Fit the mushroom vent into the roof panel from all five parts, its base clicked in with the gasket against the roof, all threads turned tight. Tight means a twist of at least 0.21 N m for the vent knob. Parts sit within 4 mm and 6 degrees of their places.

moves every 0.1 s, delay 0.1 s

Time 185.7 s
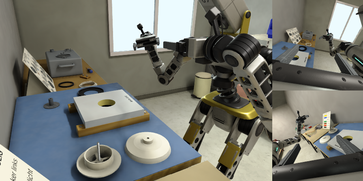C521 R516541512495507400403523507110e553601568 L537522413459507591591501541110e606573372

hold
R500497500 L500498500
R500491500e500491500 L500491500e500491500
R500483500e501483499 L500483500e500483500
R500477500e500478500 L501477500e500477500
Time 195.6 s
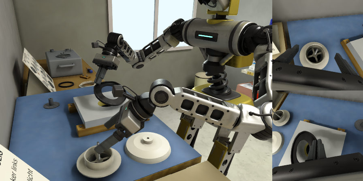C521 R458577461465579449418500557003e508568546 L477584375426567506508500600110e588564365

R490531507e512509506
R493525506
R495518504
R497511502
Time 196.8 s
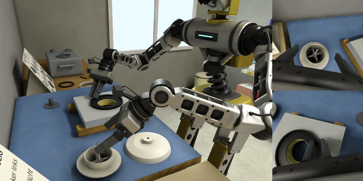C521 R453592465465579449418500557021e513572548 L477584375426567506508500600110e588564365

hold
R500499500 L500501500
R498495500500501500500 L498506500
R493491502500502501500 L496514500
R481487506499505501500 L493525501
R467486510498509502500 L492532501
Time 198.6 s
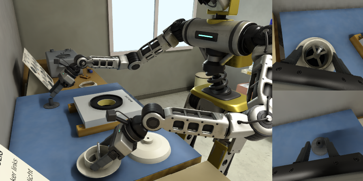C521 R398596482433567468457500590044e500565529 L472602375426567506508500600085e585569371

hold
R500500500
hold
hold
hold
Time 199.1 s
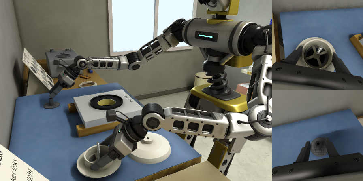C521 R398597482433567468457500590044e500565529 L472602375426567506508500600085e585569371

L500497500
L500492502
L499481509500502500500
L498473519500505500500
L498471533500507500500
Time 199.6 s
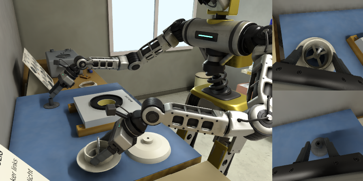C521 R398597482433567468457500590044e500565529 L472595379426567508511501599085e584568370

L498472544500509500500
L497476551500510500500
L497480555501510500500
L497485557501510500500
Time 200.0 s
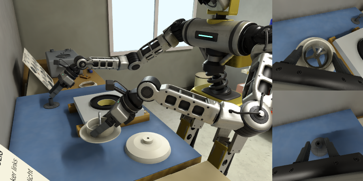C521 R398597482433567468457500590044e500565529 L471585400428567518525500597085e578566373

L497486556500510501500
L497487557500510501500
L497489557500509500500
L497491558500509500500
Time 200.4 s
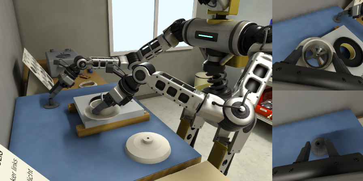C521 R398597482433567468457500590044e500565529 L470579425431567528539500592085e569566380

L498492558500510500500
L498495556500510500500
L498499552500509500500
L498505542501508500500
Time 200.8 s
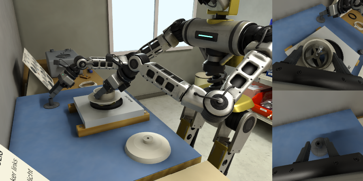C521 R398597482433567468457500590044e500565529 L469577449436567538551501586085e560565391

L499509531501506500500
L500509518
L500507508500502500500
L500504502
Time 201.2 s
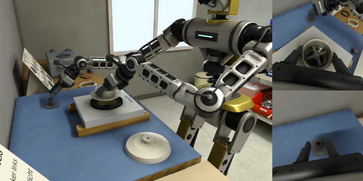C521 R398597482433567468457500590044e500565529 L468581458439567542556500583085e558565395

hold
hold
hold
L500502499
L501505500500500501500
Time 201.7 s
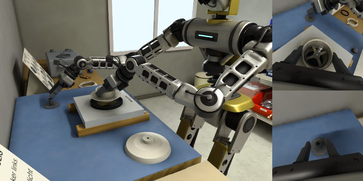C521 R398597482433567468457500590044e500565529 L468582458439567542557500582085e558566395

L501509500
L501512500e505508504
L500515500
L500515500
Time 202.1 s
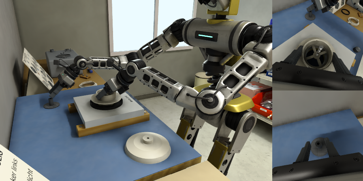C521 R398597482433567468457500590044e500565529 L468587458438566542557500582085e561569396

L500514500
L500514500
L500513500499500500500
L500517500
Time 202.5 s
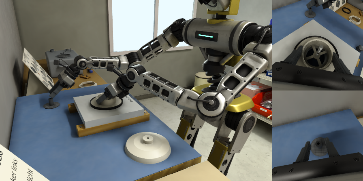C521 R398596482433567468457500590044e500565529 L468590458438566542557501582085e561570397

L500519499
L500521499
hold
hold
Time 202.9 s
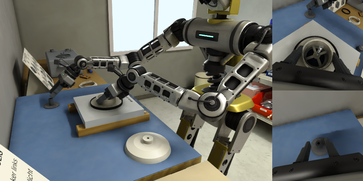C521 R398596482433567468457500590044e500565529 L468590458437565543557501582085e562570397

L500522499
L500523499
L500526499
L500528499
L500529499498499497500
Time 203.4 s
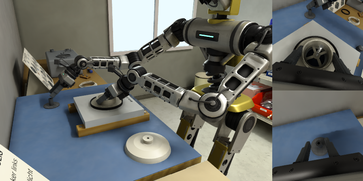C521 R398596482433567468457500590044e500565529 L468590458437564544557501582085e562571397

L500530499
hold
hold
L500527499
L500522499
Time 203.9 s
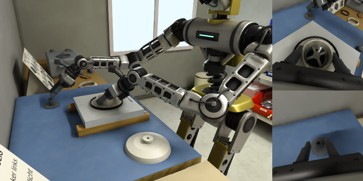C521 R398596482433567468457500590044e500565529 L468590458436563544557501582085e563571396

L500515499
L500507499
L500502500
L500499500
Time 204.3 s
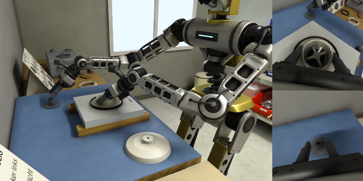C521 R398597482433567468457500590044e500565529 L468590458437564543557501582085e562571396

L500498500
hold
hold
L500500500500500500500
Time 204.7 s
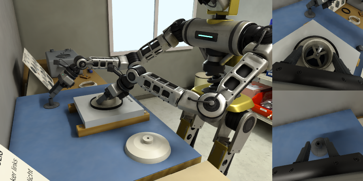C521 R398597482433567468457500590044e500565529 L468590458438565543557501582085e562570396

hold
hold
hold
L500500500500500500526
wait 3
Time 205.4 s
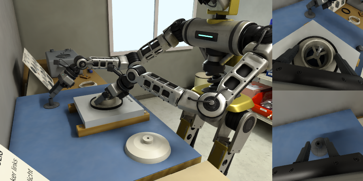C521 R398597482433567468457500590044e500565529 L468590458438565543557501582110e562570397

R500502499 L501499500
R499506499 L501493499499499499500
R498511499 L503486496
R497516498 L507481490499498498500
